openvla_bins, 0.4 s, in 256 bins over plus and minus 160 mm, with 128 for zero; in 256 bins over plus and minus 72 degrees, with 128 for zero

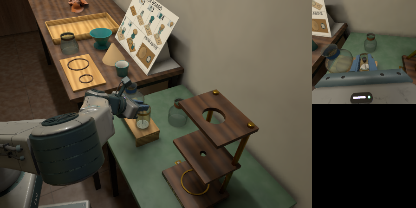R -49 6 925, 58 3 81, 70 50 -52, 22. Base. Camera 1507, 5 -74 -67

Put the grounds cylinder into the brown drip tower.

123 122 109 128 125 124 50 128 128 128
